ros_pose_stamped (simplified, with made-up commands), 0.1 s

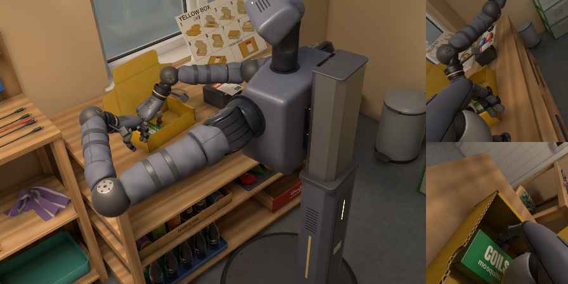R 594 70 26, 20 -1 -98, 5 100 0, 57, tips 15 11 124, 24 82 125, 6 83 125, -10 42 56, -22 42 51. L 443 242 142, 2 -16 -99, -9 98 -17, 30, tips 14 -24 125, 24 -69 125, 7 -69 126, -10 -40 66, -21 -40 60. Base. Camera -571 940 1064, 55 -57 -62, -75 -66 -6
right_pose: {position: {x: 0.5936, y: 0.0703, z: 0.0264}, orientation: {x: 0.027, y: 0.994, z: -0.005, w: 0.103}}
right_gripper: {position: 0.0565}
right_thumb: {thumb_x: 0.0146, thumb_y: 0.0109, thumb_z: 0.1243}
right_index: {index_x: 0.0240, index_y: 0.0824, index_z: 0.1252}
right_middle: {middle_x: 0.0061, middle_y: 0.0825, middle_z: 0.1253}
right_ring: {ring_x: -0.0101, ring_y: 0.0425, ring_z: 0.0561}
right_little: {little_x: -0.0217, little_y: 0.0416, little_z: 0.0510}
left_pose: {position: {x: 0.4430, y: 0.2423, z: 0.1423}, orientation: {x: -0.047, y: 0.995, z: -0.083, w: 0.006}}
left_gripper: {position: 0.0301}
left_thumb: {thumb_x: 0.0145, thumb_y: -0.0240, thumb_z: 0.1247}
left_index: {index_x: 0.0238, index_y: -0.0689, index_z: 0.1249}
left_middle: {middle_x: 0.0065, middle_y: -0.0694, middle_z: 0.1256}
left_ring: {ring_x: -0.0099, ring_y: -0.0400, ring_z: 0.0661}
left_little: {little_x: -0.0211, little_y: -0.0395, little_z: 0.0596}
base: {forward: 0.0000, left: 0.0000, turn_left: 0.000}

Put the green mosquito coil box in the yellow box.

right_pose: {position: {x: 0.5938, y: 0.0705, z: 0.0576}, orientation: {x: 0.026, y: 0.994, z: -0.004, w: 0.103}}
right_gripper: {position: 0.0633}
right_thumb: {thumb_x: 0.0147, thumb_y: 0.0074, thumb_z: 0.1243}
right_index: {index_x: 0.0240, index_y: 0.0864, index_z: 0.1252}
right_middle: {middle_x: 0.0061, middle_y: 0.0865, middle_z: 0.1253}
right_ring: {ring_x: -0.0102, ring_y: 0.0421, ring_z: 0.0571}
right_little: {little_x: -0.0213, little_y: 0.0416, little_z: 0.0509}
left_gripper: {position: 0.0300}
left_thumb: {thumb_x: 0.0146, thumb_y: -0.0241, thumb_z: 0.1248}
left_index: {index_x: 0.0238, index_y: -0.0690, index_z: 0.1249}
left_middle: {middle_x: 0.0066, middle_y: -0.0693, middle_z: 0.1256}
left_little: {little_x: -0.0216, little_y: -0.0395, little_z: 0.0588}
